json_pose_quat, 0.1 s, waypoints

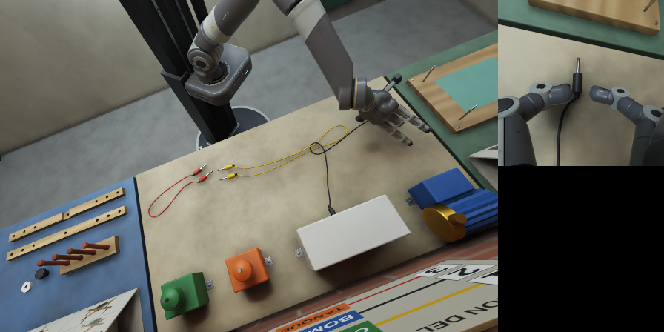R 773 97 35, 47 52 -71, 82 -56 14, 21, tips 0 -23 158, 30 125 157, 0 21 160, -30 122 159. Base. Camera 686 -518 761, -33 26 -91, 85 50 -16
{"arm": {"position": [0.773, 0.097, 0.035], "rotation": [0.120, -0.805, -0.454, -0.362], "gripper": 0.021, "thumb": [0.000, -0.023, 0.158], "index": [0.030, 0.125, 0.157], "middle": [0.000, 0.021, 0.160], "ring": [-0.030, 0.122, 0.159]}, "base": [0.000, 0.000, 0.000]}

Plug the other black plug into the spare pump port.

{"arm": {"position": [0.777, 0.105, 0.021], "rotation": [0.119, -0.809, -0.449, -0.360], "gripper": 0.022, "middle": [0.000, 0.022, 0.160], "ring": [-0.030, 0.125, 0.157]}}
